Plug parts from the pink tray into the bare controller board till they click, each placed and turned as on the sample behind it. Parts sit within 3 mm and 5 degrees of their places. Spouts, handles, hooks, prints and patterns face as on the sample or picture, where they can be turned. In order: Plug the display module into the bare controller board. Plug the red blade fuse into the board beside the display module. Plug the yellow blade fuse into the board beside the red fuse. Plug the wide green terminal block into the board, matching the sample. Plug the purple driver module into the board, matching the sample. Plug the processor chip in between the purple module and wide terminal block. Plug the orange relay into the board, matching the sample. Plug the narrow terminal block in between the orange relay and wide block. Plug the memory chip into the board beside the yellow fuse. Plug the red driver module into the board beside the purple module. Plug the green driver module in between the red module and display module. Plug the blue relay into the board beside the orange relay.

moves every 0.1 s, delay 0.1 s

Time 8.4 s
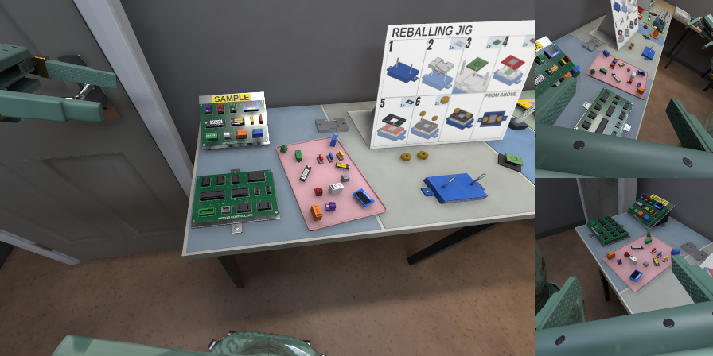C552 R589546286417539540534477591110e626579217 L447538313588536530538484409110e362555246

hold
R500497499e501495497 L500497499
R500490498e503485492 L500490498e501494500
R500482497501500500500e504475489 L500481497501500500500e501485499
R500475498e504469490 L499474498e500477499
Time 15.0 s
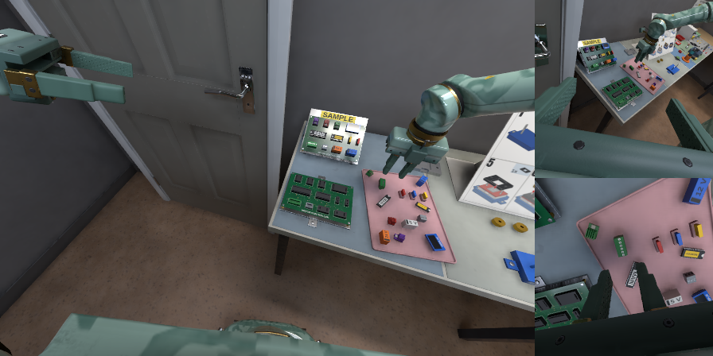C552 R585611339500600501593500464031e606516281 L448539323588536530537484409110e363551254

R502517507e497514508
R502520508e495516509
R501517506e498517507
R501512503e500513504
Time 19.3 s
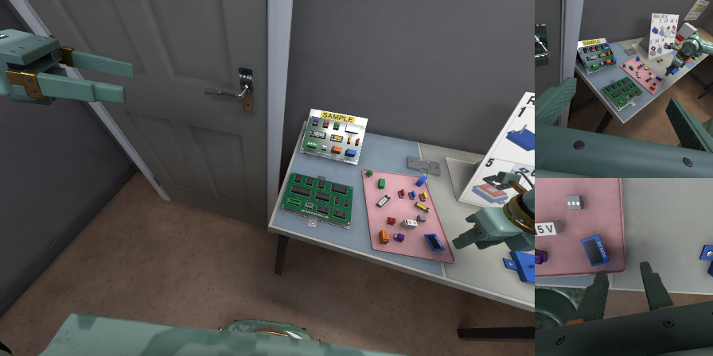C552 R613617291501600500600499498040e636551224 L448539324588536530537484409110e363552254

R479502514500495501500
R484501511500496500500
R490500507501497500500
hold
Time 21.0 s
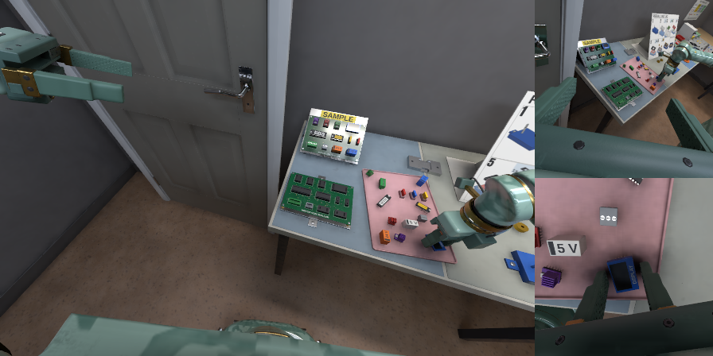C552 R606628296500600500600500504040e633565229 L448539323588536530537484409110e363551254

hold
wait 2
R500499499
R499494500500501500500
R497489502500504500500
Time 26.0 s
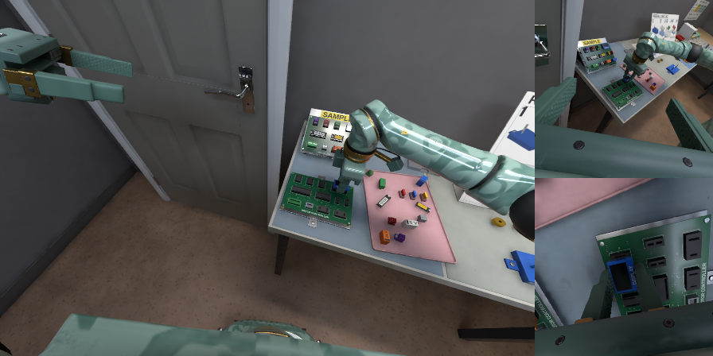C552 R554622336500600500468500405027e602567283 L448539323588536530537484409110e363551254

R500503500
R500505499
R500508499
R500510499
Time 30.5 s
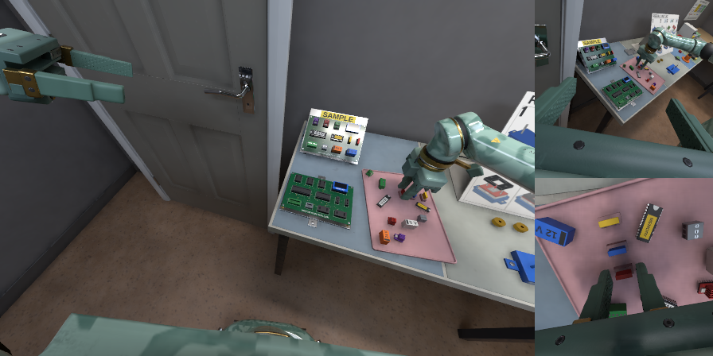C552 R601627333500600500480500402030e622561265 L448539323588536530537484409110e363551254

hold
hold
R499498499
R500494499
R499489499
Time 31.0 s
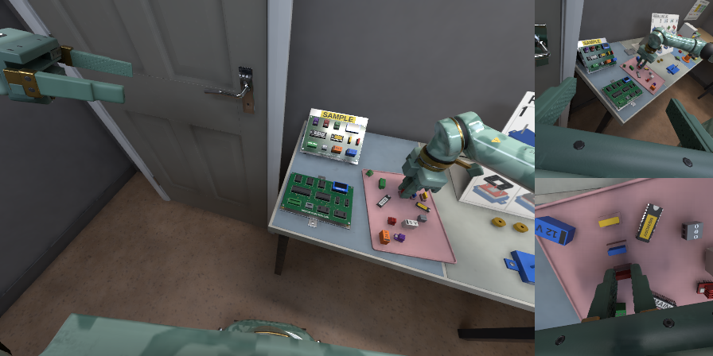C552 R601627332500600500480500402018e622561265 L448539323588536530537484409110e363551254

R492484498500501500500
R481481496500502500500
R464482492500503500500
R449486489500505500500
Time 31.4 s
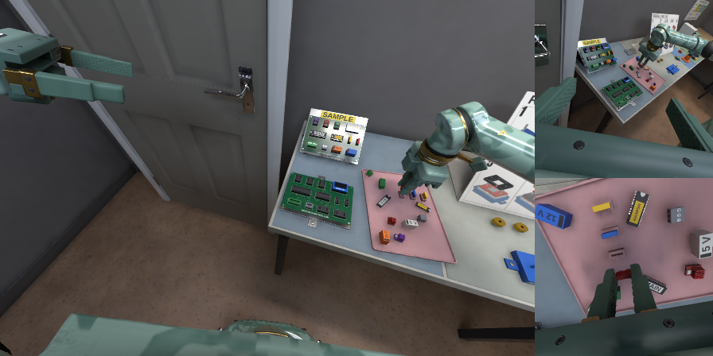C552 R595620331500600500478500402018e623559265 L448539323588536530537484409110e363551254

R440492487500505501500
R437497486500505501500
R441500487500505501500
R449501489500504500500
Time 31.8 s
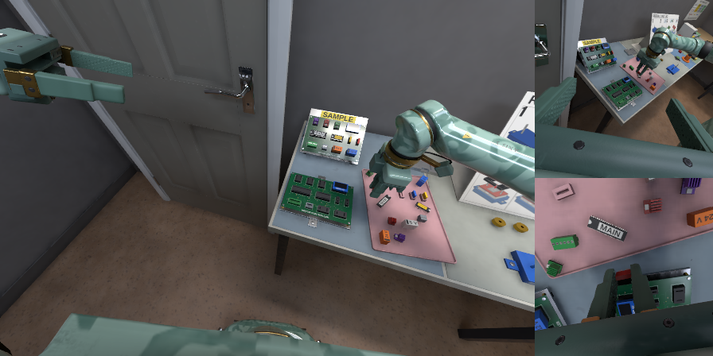C552 R569617326500600500471500404018e618561271 L448539323588536530537484409110e363551254

R466503492499503500500
R481506495
R493507498500501501500
R498506500
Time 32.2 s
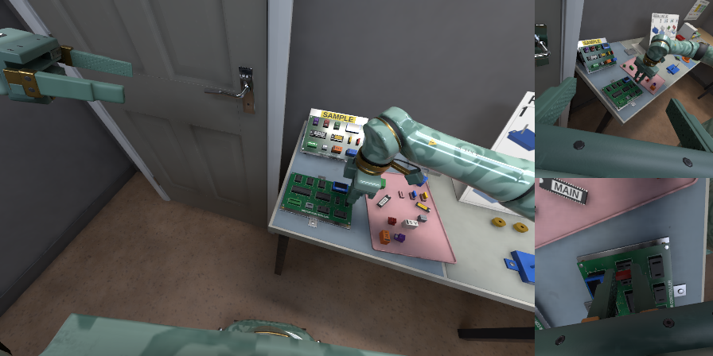C552 R556619324500600499468500405018e611564277 L448539323588536530537484409110e363551254

R500503500
hold
hold
R501502500
R501504500
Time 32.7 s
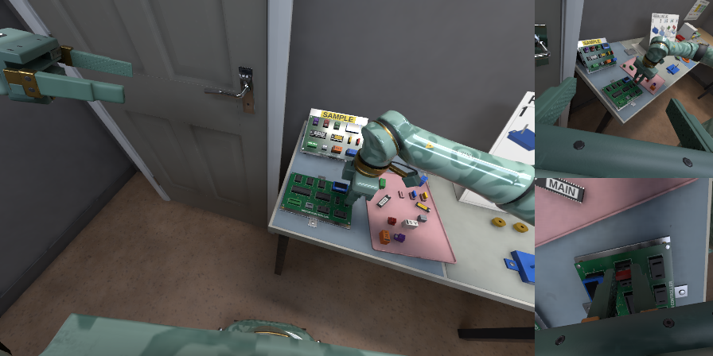C552 R556620324500600500467500406018e611566277 L448539323588536530537484409110e363551254

hold
R500501499
R500502499
R500503500
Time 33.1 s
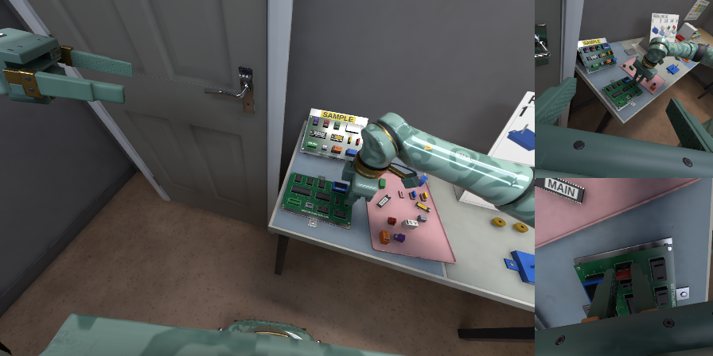C552 R556622324500600500467500406018e611566276 L448539323588536530537484409110e363551254

R500505500
R500508499
R500511499
R500514499
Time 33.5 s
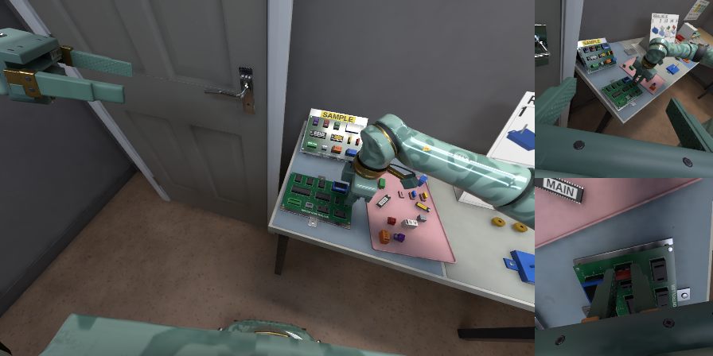C552 R557622324500600500467500406018e610567277 L448539323588536530537484409110e363551254

R500515499
R500515499
hold
R500511499
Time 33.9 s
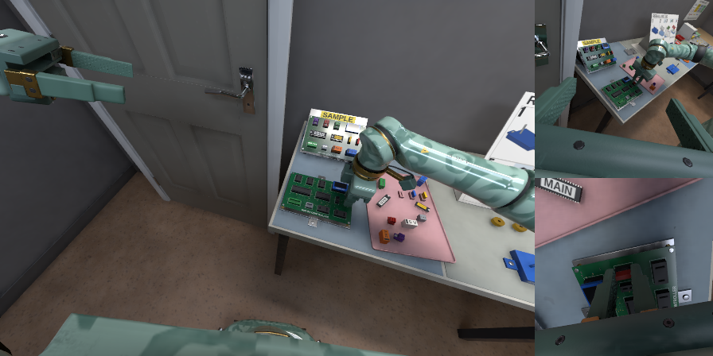C552 R557624325500600501467501406018e610567277 L448539324588536530537484409110e363552254

R500507499
R500503499
R500501499
R500499499
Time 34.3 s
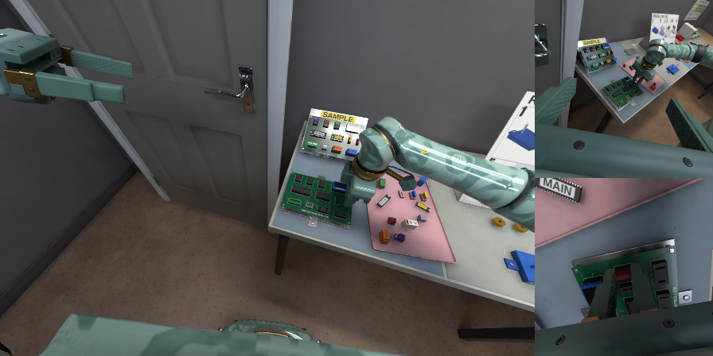C552 R556624324500600500467500406018e610567276 L448539323588536530537484409110e363551254

hold
hold
R500499499500500500510
R500499499500500500508
hold
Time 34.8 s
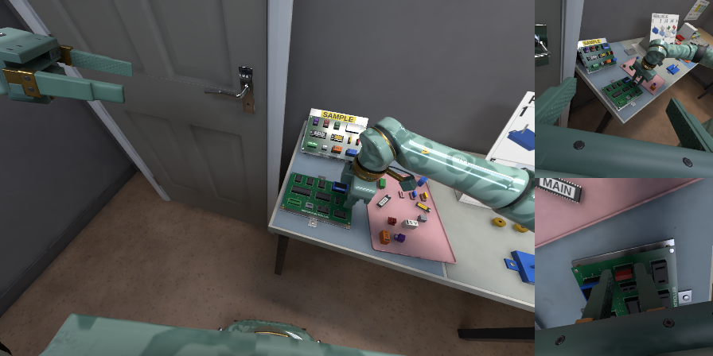C552 R556624324500600501467501406028e610567276 L448539323588536530537484409110e363551254

hold
R500498500
R500495500
R502491500
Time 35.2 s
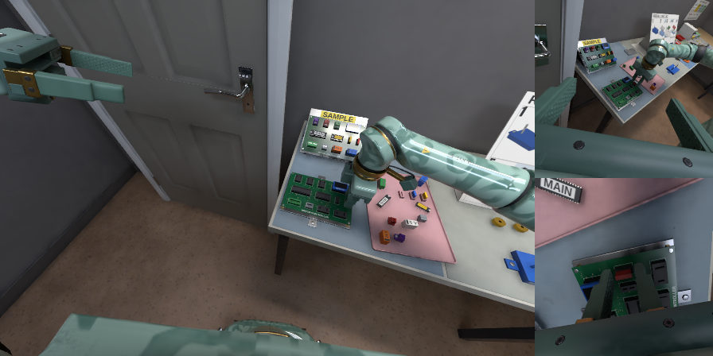C552 R556623324500600500467500406026e610567276 L448539323588536530537484409110e363551254

R507489500500499500500
R518490501
R531494503500498500500
R545498505499497500504
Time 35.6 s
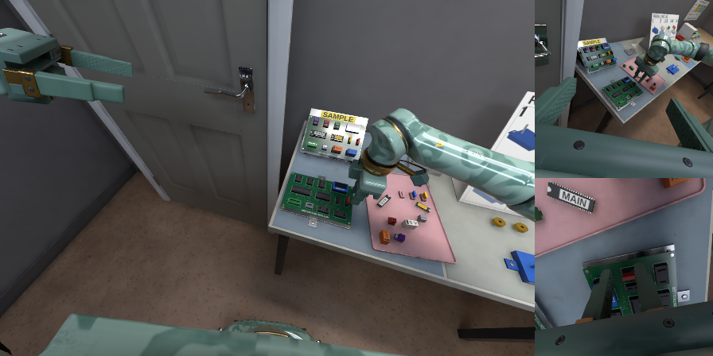C552 R562619324500600501468501405026e613564275 L448539323588536530537484409110e363551254

R557500506499497500500
R564500507500496500500
R566500507500496500500
R564500507500496499500
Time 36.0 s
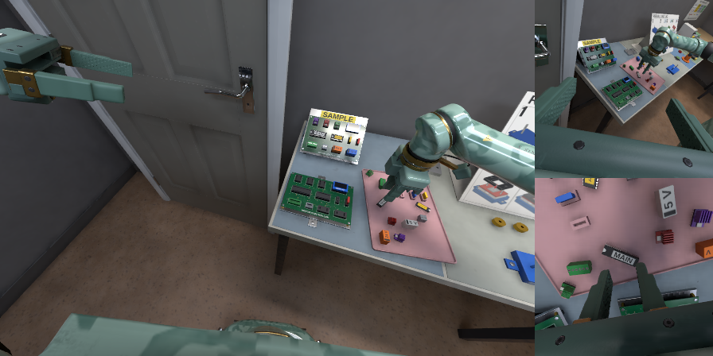C552 R586619327499600500474500404030e622560266 L448539323588536530537484409110e363551254

R562500507500497499500
R553501506500497499500
R541503504500497500500
R525505502
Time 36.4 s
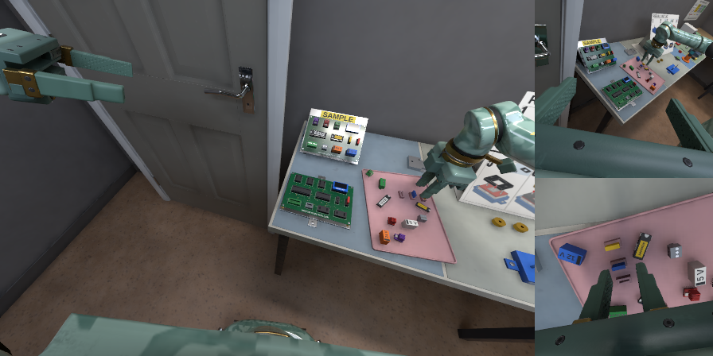C552 R611619329500600499478499402030e626557260 L448539323588536530537484409110e363551254

R512505501
R504503501
hold
hold
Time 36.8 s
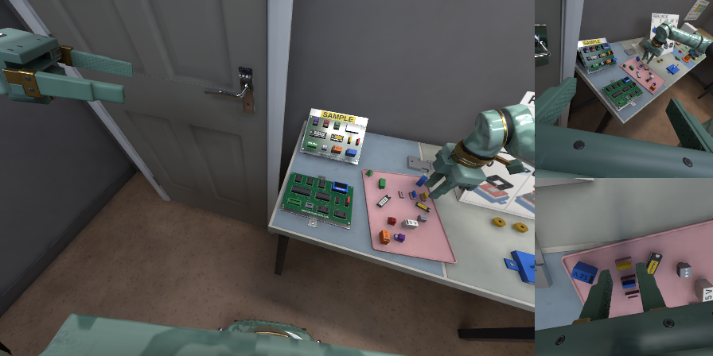C552 R616621330499600500479500402030e626557259 L448539323588536530537484409110e363551254

R499500499
hold
R500503499
R500507499
R500511499500499500500
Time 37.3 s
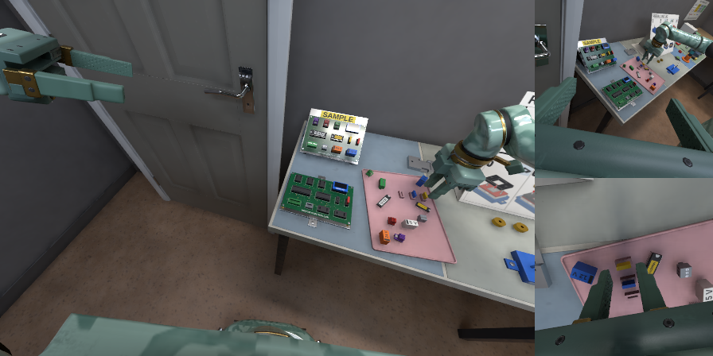C552 R616621330500600500479500402030e626557259 L448539323588536530537484409110e363551254

R500513500
R500510500
R499505500
R500502500
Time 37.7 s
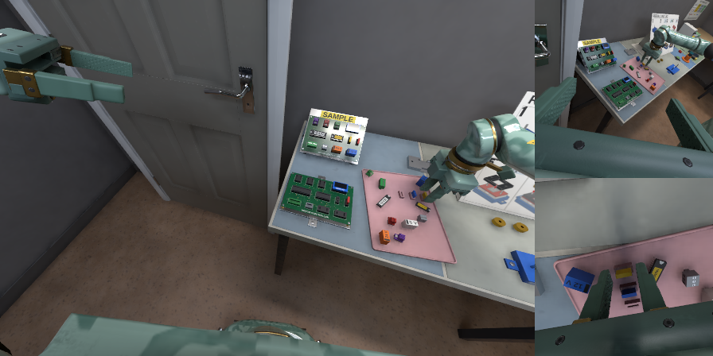C552 R616627329500600500480500402030e626560260 L448539323588536530537484409110e363551254

hold
R500500499500500500470
hold
hold
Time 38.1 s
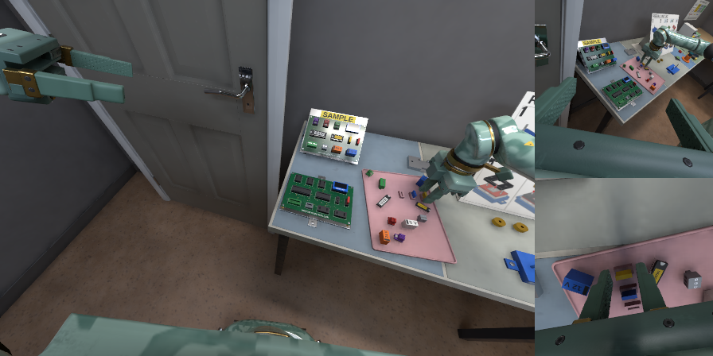C552 R615627330500600500480500402019e626560260 L448539323588536530537484409110e363551254

R500499500
R500496500
R500491500
R497486499
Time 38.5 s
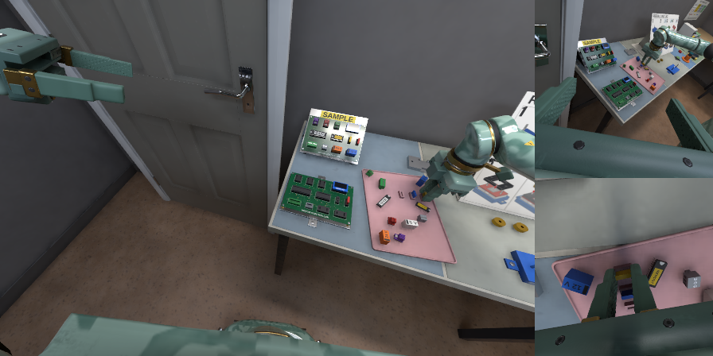C552 R615627330500600500480500402018e626559260 L448539323588536530537484409110e363551254

R490480498500501500500
R478479498
R464482498500502500500
R452488497500503500500
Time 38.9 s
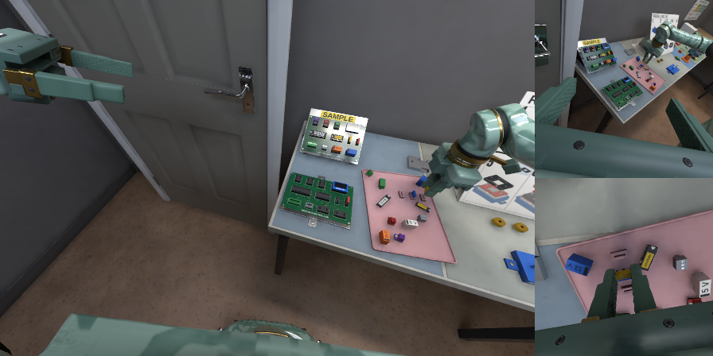C552 R609618329500600500479500402018e626557260 L448539323588536530537484409110e363551254

R441494496500504500500
R436498495500504500500
R434500494500503500500
R434500495500503501500e478507526
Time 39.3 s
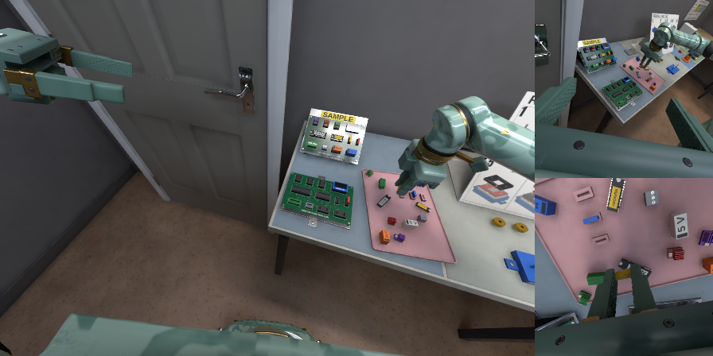C552 R587616328501600500474500403018e622559266 L448539323588536530537484409110e363551254

R436500495500504501500
R443499496500504501500
R454500496
R467503498500501500500
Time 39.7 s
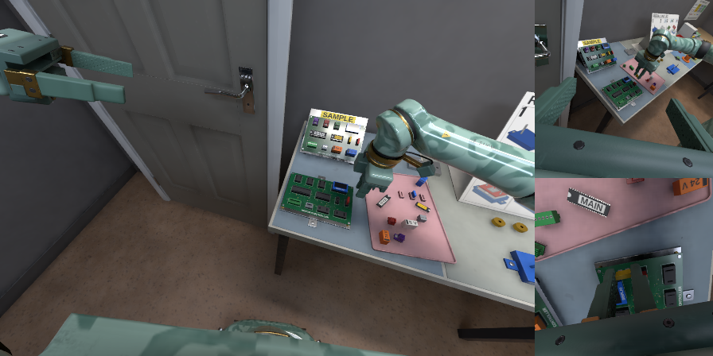C552 R560617327500600500469500405018e612562277 L448539323588536530537484409110e363551254

R480507498500501500500
R491509499
R497509500
R500506500
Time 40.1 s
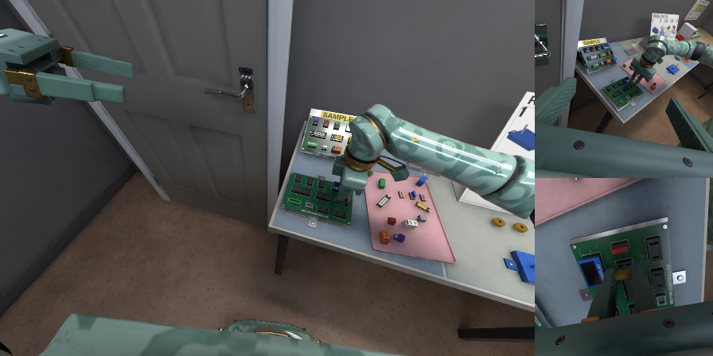C552 R550619326500600500468500405018e606565281 L448539323588536530537484409110e363551254

R500502499
hold
hold
hold
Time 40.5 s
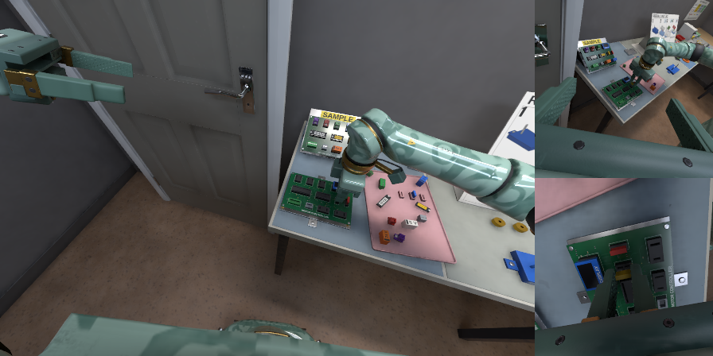C552 R550621326500600500468500405018e606566281 L448539323588536530537484409110e363551254

R500502500
R500503500
R500503499
hold
R500502500
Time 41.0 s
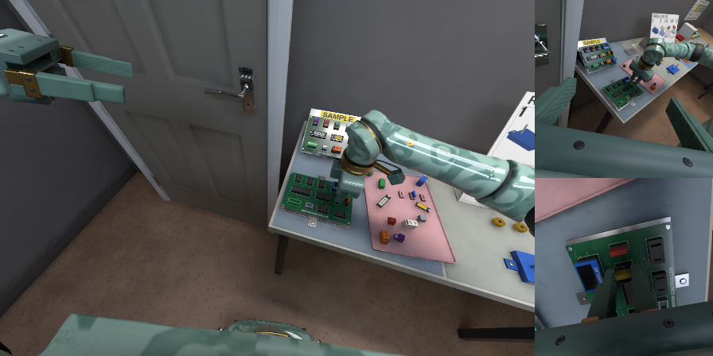C552 R550622326500600500468500405018e606567281 L448539323588536530537484409110e363551254

R500503500
R500505500
R500508499
R500511499
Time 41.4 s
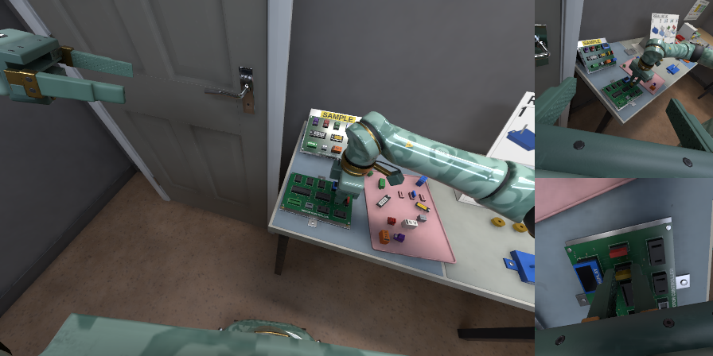C552 R550623326500600500468500405018e605567281 L448539323588536530537484409110e363551254

R500514499
R500514500
R500515500
hold
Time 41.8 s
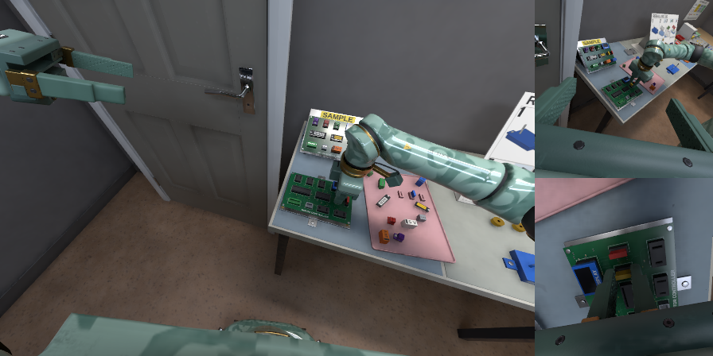C552 R550624327501600501468501405018e605568281 L448539324588536530537484409110e363552254

R500511499500500501500
R500507499
R500503499
R500501499
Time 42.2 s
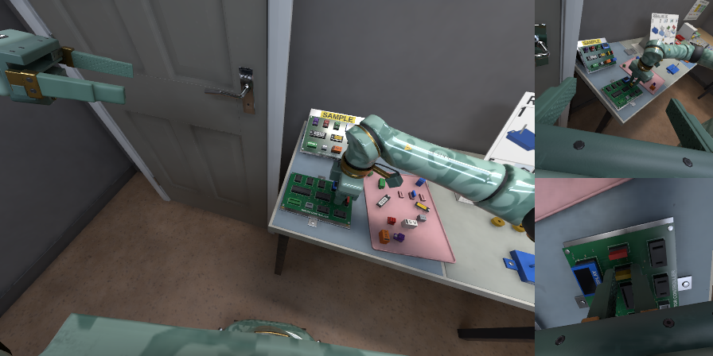C552 R550624326500600501468501405018e606568280 L448539324588536530537484409110e363552254

R500500499
R500499499
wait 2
R500499499499500500510
R500499499499500500508
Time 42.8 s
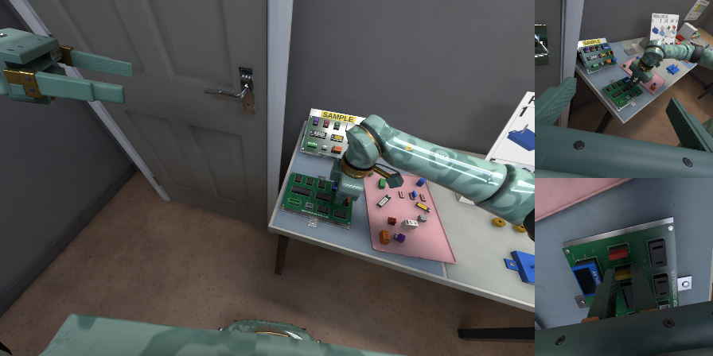C552 R550624326500600501468501405018e606568280 L448539323588536530537484409110e363551254

hold
hold
R500498500
R500495500
